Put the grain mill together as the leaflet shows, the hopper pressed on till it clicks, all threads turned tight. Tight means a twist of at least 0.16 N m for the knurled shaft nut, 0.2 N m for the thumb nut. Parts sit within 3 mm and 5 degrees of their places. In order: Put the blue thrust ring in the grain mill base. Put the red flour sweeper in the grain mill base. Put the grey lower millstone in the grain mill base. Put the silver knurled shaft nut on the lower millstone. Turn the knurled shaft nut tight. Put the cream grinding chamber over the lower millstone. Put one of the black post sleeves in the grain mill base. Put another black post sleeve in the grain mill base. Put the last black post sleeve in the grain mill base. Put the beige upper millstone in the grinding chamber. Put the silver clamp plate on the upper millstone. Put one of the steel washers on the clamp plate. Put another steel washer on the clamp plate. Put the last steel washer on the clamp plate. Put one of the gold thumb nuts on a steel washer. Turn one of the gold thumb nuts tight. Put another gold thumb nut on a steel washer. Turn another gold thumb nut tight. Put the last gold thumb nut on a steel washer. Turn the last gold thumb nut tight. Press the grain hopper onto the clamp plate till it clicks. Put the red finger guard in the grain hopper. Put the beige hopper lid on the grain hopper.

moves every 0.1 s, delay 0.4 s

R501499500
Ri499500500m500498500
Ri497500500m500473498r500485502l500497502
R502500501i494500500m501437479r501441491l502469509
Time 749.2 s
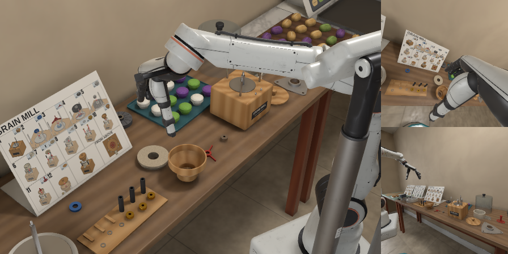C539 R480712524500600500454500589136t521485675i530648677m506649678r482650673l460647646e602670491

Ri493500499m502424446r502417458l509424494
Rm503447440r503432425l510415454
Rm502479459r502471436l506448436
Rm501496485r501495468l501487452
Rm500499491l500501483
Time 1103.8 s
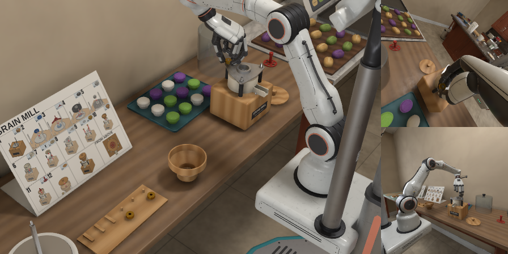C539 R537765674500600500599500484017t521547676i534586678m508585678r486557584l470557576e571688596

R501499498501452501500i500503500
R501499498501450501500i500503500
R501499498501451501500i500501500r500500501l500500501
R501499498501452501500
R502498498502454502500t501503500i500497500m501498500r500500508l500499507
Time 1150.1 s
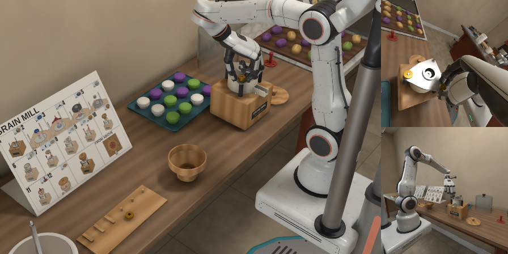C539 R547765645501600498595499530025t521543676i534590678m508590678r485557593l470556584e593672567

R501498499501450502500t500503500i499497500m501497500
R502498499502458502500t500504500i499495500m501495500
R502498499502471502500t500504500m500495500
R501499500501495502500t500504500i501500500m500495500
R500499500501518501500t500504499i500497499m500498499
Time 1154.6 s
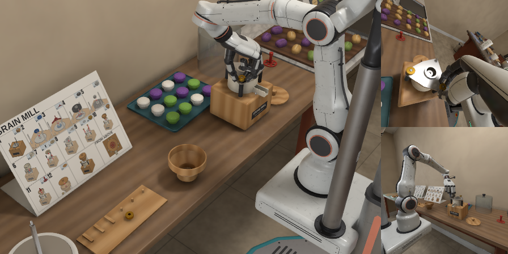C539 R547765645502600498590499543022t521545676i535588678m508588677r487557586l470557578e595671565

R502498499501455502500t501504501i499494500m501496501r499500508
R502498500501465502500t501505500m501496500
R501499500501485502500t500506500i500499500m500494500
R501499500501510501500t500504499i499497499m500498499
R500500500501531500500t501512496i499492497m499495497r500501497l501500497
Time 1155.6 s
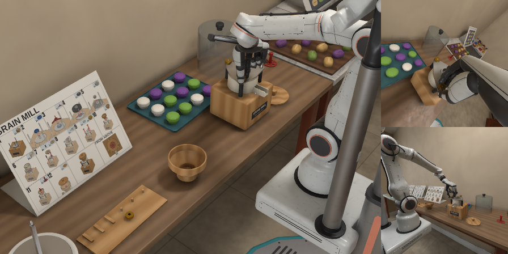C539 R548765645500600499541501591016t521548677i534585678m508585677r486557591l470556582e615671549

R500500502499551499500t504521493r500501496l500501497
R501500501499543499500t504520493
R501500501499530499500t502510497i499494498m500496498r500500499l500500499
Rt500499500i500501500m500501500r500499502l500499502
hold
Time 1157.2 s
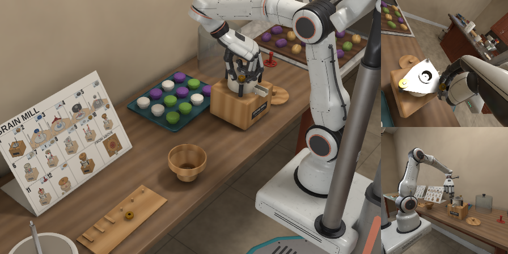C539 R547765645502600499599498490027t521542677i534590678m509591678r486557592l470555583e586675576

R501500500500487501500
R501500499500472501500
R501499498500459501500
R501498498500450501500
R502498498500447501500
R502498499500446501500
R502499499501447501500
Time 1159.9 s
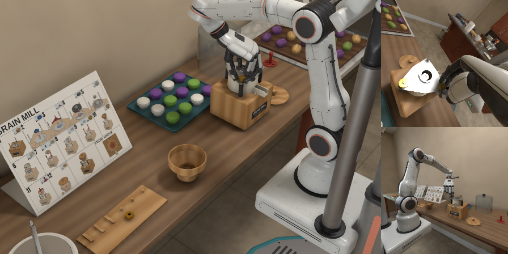C539 R547765645501600499600498492018t520547676i533587678m508586678r487557585l469557577e586674574

R501499498500446501500i500499500
R502499499501448502500t501499500m500501500r500500502l500500502
R502498499501449502500t501501500i500501500m501499500r499500508l500499507
R502499498501455502500t501505500i500496500m501495500
R502499499501464502500
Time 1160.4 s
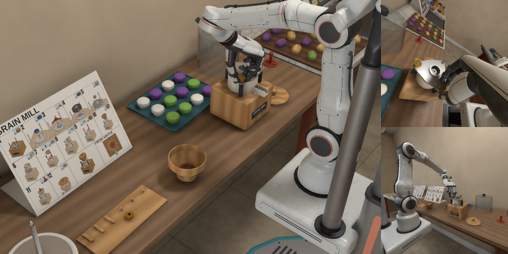C539 R547765645502600498574500567023t520545676i533589677m508589678r487557586l470557577e605670557

R501498500501485502500t500499500m500499500
R500499500501510501500t500505498i500499499m500497498
R500500500501531500500t501513496i499495498m499493497r500501496l501500497
R500500500500544500500t502521494i498492497m499490496r500500496
R499499501500551499500t502521494i498491497m499490496r500500496l501501496
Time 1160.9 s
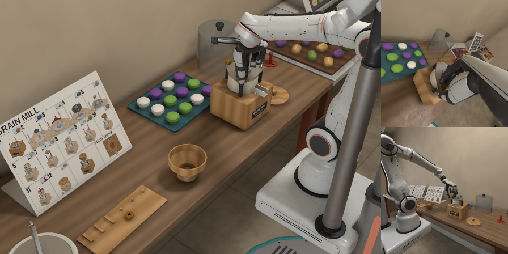C539 R548765645502600498506502600019t522546677i534587678m509587679r486557594l470556584e620672543

R499500502500554498500i498490497r500500496l501501496
R499500502500554498500r500500496
R500500502499554498500r500501496l500501497
R501500502499551499500r500501496l500501497
R501500501499544499500t503519494i499491497
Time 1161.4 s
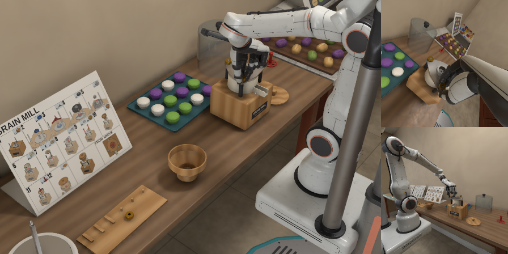C539 R548765645500600499566500575016t521548676i533587678m508585678r486557589l470556580e604670558

R501500501499530499500t502509498i499496499m500496499r500500499l501500500
Rt501500500i500501500m500499500r500499502l500499502
R501499500499493500500t500499500m500501500
R501499499499478500500t500498500i500502500
R501499499499464501500t500498500i500502500m500502500
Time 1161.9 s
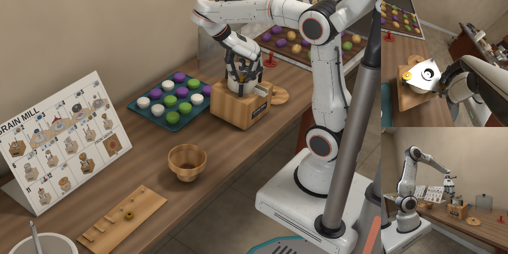C539 R547765645501600500600499495016t520548676i534586678m508585678r486558584l470558576e586674575

R501499499500454501500t500498500i500503500m500502500
R502499499500448501500i500501500m500502499
R502499498500446502500t501499500r500500501l501500501
R502499498500448502500t501499500m500501500r500500503l501500502
R502499498501448502500l501500502
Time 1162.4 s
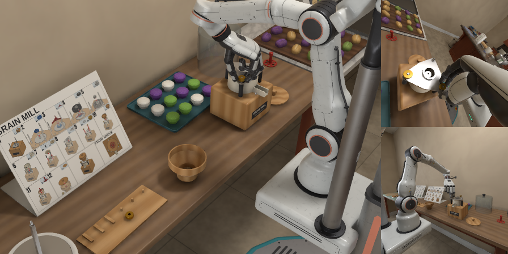C539 R547765645501600498596499529022t520545677i534589678m508588678r486557586l469557578e594671566

R501499499501454502500t501505500i500496500m501496500r500500507l501499506
R501499499501462502500
R501499500t500505500i500496500m500495500
R501499500501505502500t500501500i499500500m499500500
R500499500501527501500t500508497i499497498m500497498r500501498l500500499
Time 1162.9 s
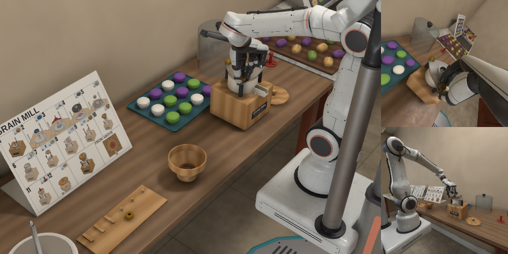C539 R548765645502600498528502596025t521544677i534589678m508590678r486557589l470557580e618671546

R500500501501542500500t501516495i499493498m500493497r500500496l500500496
R500500501500550499500t502521493i499490497m500490496r500500496l501500496
R499499501499553498500r500500496l501501496
R499500502499555498500i498491497r500500496l501501496
R500500502499555498500r499500496
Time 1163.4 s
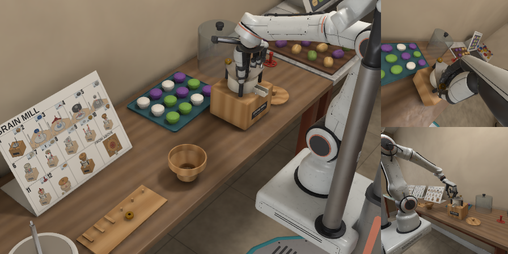C539 R548765645500600499529501596018t521548676i533587677m509587678r486557593l470556584e615671549

R500500502499551498500r499501496l500501497
R500500501499545499500r500501496l500501497
R501499501499532499500t502511497i499495499m500495498r500500499l500500499
R501499501499516500500t500501500i500499500m500499500r500499502l501499502
Rt500499500i500501500m500501500
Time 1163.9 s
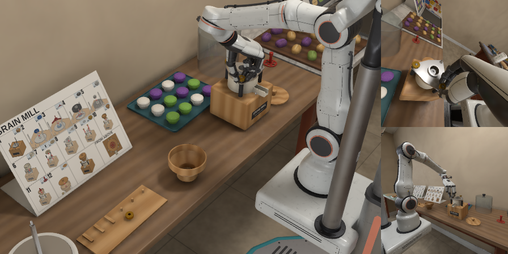C539 R547765645501600500596500527016t521548676i533585678m509586677r486557586l470557577e591672569

Rt500498500i500501500m500501500
Rt500498500i500502500m500502500
Ri500502500
Rt501499500m500502500
hold
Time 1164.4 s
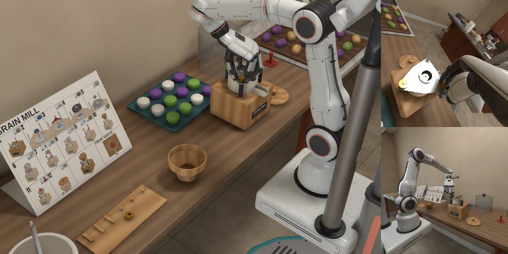C539 R547765645501600499599499490019t520547677i534586678m509587678r486556586l470557577e586674575

Rt501498500r500500502l500500502
Rr500501504
Ri500501500r500501505l500500504
Rr500501504
Rr500500503l500500502
Rl500499502
R501500499500496500500r499500502
R501500499500484500500
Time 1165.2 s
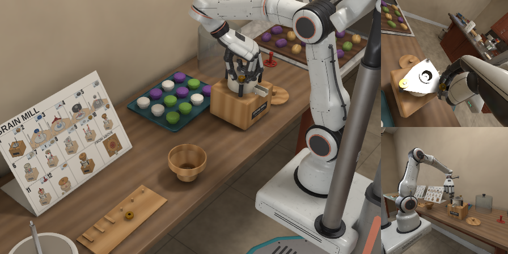C539 R547765645501600499599499490025t521543676i534589678m509590678r486557591l470557581e586674576

R501499499500470500500l501500501
R502499498500458501500
R502499498500450501500
R502498498500447501500
R501499498500446501500
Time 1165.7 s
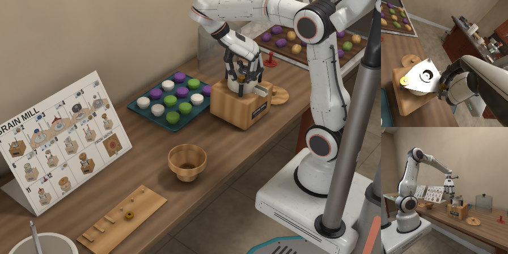C539 R547765645501600499600499507025t521543676i534590678m509590678r486557594l469556584e589673571

R501499499500447502500
R502499499501451502500t500503500i500497500m500496500
R502499499501459502500t500504500i500496500m500495500
R501499499501472502500t500504500i500495500m500495500
R500499500501495502500t500504500i500498500m500499500
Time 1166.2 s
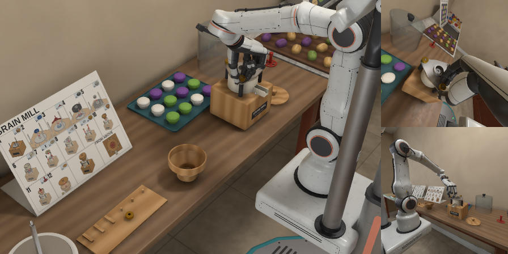C539 R548765645502600498560501580025t521543676i534590678m509590678r485557594l470556584e608670555

R500499500501518501500t500505498i500498499m500497498r500500499
R500500500501537500500t501512496i499494498m500493497r500500496l500500497
R500500500501547499500t503519493i498491496m499489495l501500496
R499500501500553498500t503519494i498491497r500500496l501501496
R499500502499555498500t502519494i498490497r500500496l501501496
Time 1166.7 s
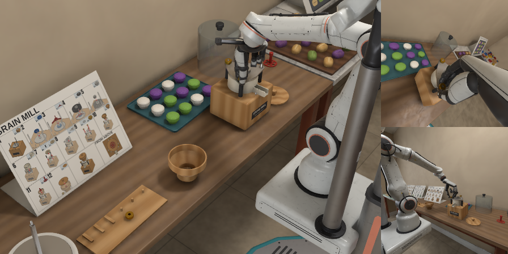C539 R548765645501600498510502600019t521547677i534587678m509587679r486557594l470556584e619672544

R499499502499554498500r500500496
R500499502499554498500r500501496l500501497
R500500501499548499500r500501496l500501497
R500500501499538499500t502514496i499493498m500493498l500500498
R501499501499522499500t501505499i500498499m500498499r500500501l501499501
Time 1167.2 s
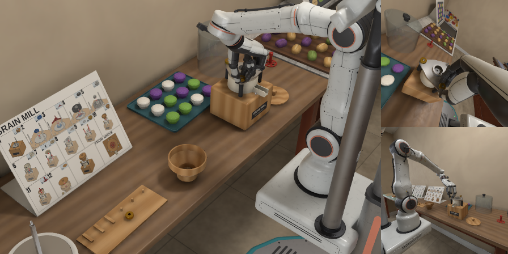C539 R548765645500600499579500562015t521548676i534585677m508584677r486557589l470557579e602670559

R501499501499505500500t500499500i500501500m500501500r500499503l500499502
R501499500500487500500t501499500l500500502
R501499499500472500500t501498500i499502500m500501500
R501499499500459501500t501498500i500502500m500502500
R501499499499451501500i500502500
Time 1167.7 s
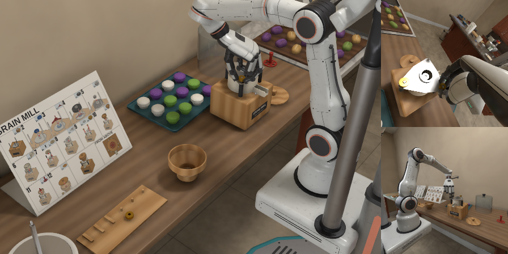C539 R547765645502600499600498490016t520548676i534585678m508585678r486558584l470557576e586674575

R502499498500447501500m500501499
R502499498500447502500
R502499498500447502500
R502499499501449502500t501501501i500499501m501499501r500500507l501498507
R501499499501457502500t501504501i500496501m501497501
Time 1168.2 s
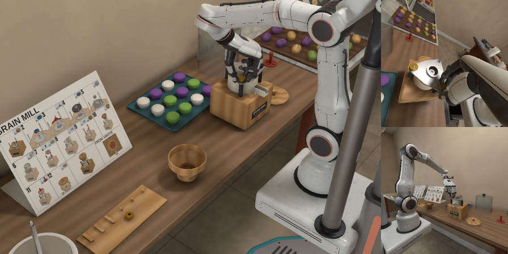C539 R547765645502600498584500554023t521545676i534589678m508588678r486557587l469557578e601670560

R501499499501467502500i500495500m501496500
R501500500501490502500t500501500i500493500m500499500
R501500500501515501500t500505499i499496499m500498499
R500500500501534500500t501513496i499494498m499494498r500501497l500501497
R500501500500546499500t502521493i498491496m499491496r500500496l501500496
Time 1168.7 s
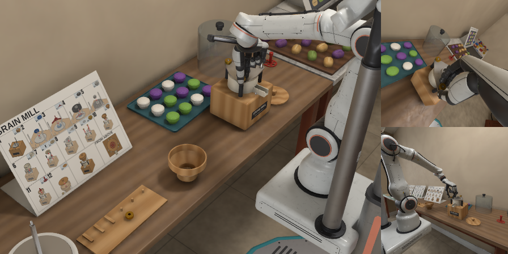C539 R548765645502600498509502600020t522546677i534587679m509587678r486557593l470555584e620672542

R500500501500552499500t503523493i498489496m499490496r500500496l501501496
R499500501500554498500t502522493i497488496m500490496r500500496l501501496
R500500501499555498500r500500496l501501496
R500500502499555498500r500501496
R500500502499550499500i498488496r500501496l500501497
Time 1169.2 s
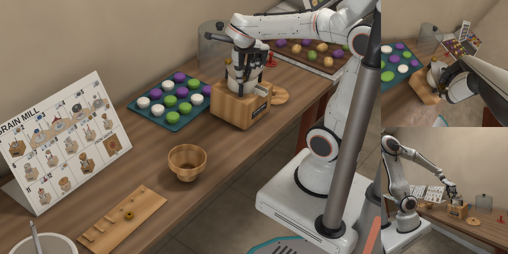C539 R548765645500600499553501585016t521548677i534585678m508585678r486557591l470556581e609670554

R501500501499541499500t503519494i498490497m500492497
R501500501499526499500t502508498i499496499m500496499r500499500l500499500
R501500500499509500500t501500500i500501500m500500499r500499502l500499502
R501500500499490500500t500499500i500501500m500501500
R501500500499476500500t500498500i500502500m500501500l501500501
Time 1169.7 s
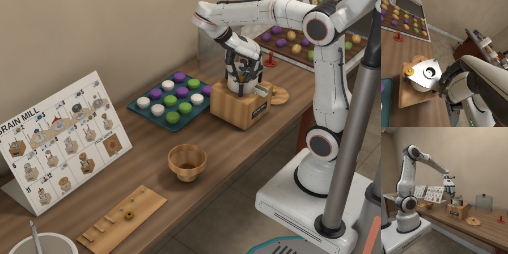C539 R547765645501600500600499506015t520548677i534585678m509585678r486558584l470557576e587674573

R501499499500463501500t500498500i499502500m500502500
R502499499500452502500t500496500i500504500m500504500
R502499498500447501500i500504500
R501500498500446501500i500504500m500502500
R501500498500447502500i500503500m500499500
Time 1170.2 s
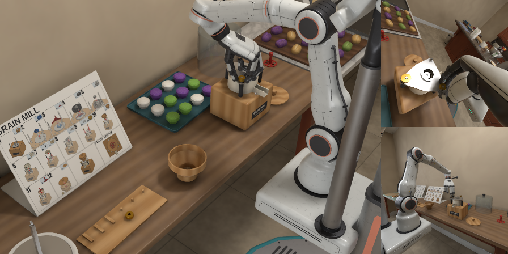C539 R547765645502600499599498515020t521546677i534587679m509587678r487557586l470556578e591672569

R502500499500449502500t501503500i500499500r499500507l500499506
R502500499501455502500t501507500i500495500m500495500r499500508l500499507
R501500499501465502500i500494500m500495500
R501500499501486502500t500501500i500494500m500495500
R501500500501510501500i500494500m500500499
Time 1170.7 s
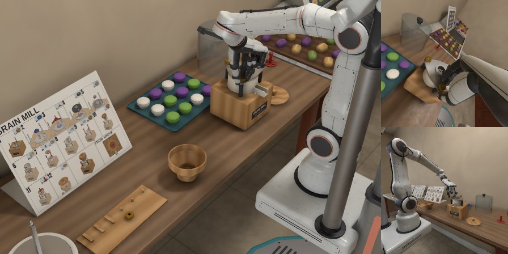C539 R548765645502600498551501586028t520542677i533592678m509591678r487557586l470556578e611670553

R500500500501530500500t500507498i500497499m500497499r500500499
R499500500500544500500t501517495i499494497m500493497r500501496l500501497
R499500501500552499500t503523493i498491496m500490496r500500496l501501496
R499500502500554498500t503523493i498489497m500490496r500500496
R499500502499555498500i498490497r500500496l501501496
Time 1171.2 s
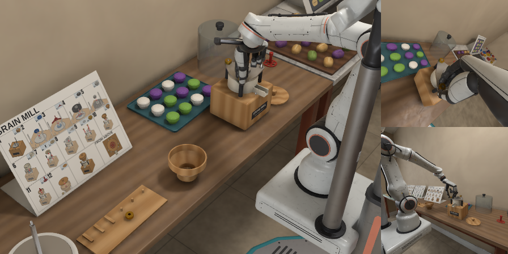C539 R548765645501600499516501599019t521545677i534585679m509587678r486557594l470555584e618671546

R500500502499555499500r500501496
R500500502499551499500r500501496l501501497
R501500502499543498500t504521493l500500498
R501500501499529499500t502510497i499495498m500495498r500500499l500500499
R501500501499512500500t500499500i500500501m500500499r500500502l500500501
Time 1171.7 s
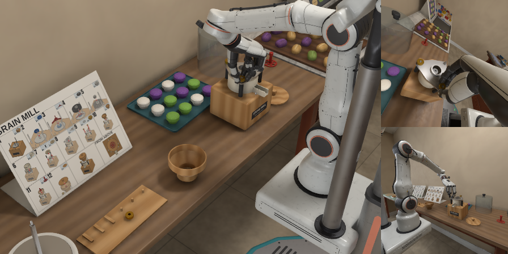C539 R548765645500600500585500552015t521549677i534585678m509585678r486557588l470557580e599670562

Ri500501500m500501500
Rt500499500i500502500m500501500
Rt500498500i500502499m500502500
Rt500497500i500503500m500503500
Rt501496500i499503500m500504500r500500503l500500502
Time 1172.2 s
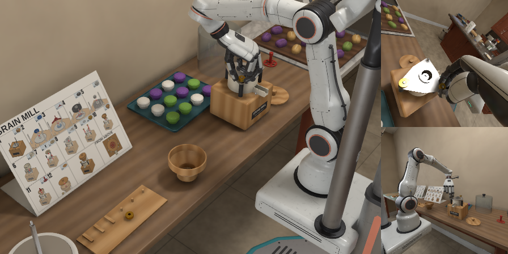C539 R547765645501600499599499490017t520548677i535586679m509586678r486558585l469558577e586674575

hold
Rt501499500m500501500r500500503l500500502
Rm500499500r500500503l500500502
Rr500500503l500500502
Rr500500503l500500502
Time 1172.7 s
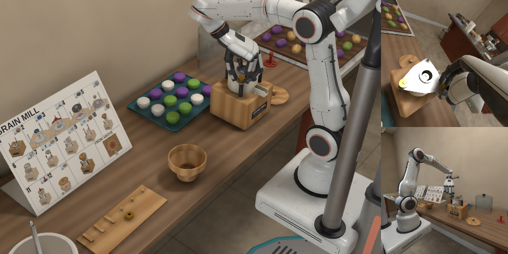C539 R547765645501600499600499490026t521543677i534590678m509591678r486558589l469558579e586675576

Rl500499502
hold
R501499499500494500500l501499501
R501499499500481500500l501499501
R501500499500467501500
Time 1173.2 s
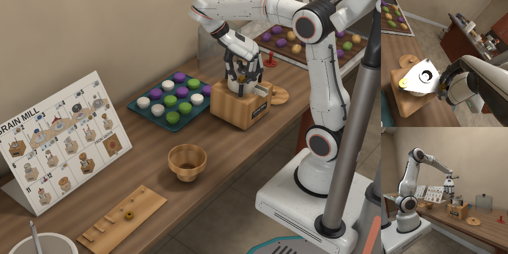C539 R547765645501600499600499490027t521542677i534591678m509590678r486557593l469557583e586675576

R502499499500456501500
R502499498500449501500
R501500498500447501500
R501500498500447501500i500499500
R501500498500448502500
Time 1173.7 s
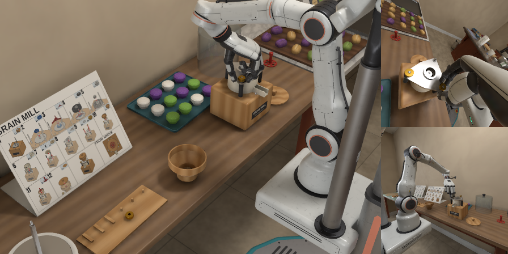C539 R547765645501600498597499526027t521542677i534590678m509590678r486557594l470556584e590673570

R502500499501452502500t500505500m500495500
R502500499501460502500t500506500
R501500499501476502500t500506500m500495500
R501500500501500502500t500502499i500499499m500499499
R500500500501522501500t501510497i499495499m500495498r500500498l501500498
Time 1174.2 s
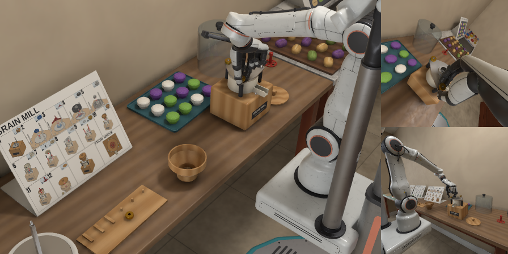C539 R548765645502600497532502595026t521543677i533589678m509590678r486557594l470556584e613670551

R499500501500539500500t501517494i499491498m499492496r500500496l501500496
R499500501500549499500t502521493i499490497m499490496r500500496
R499500502500553498500r500500496l501501496
R499500502500555498500t504520494i498491497r500500496l501501496
R499500502499555498500r499500496
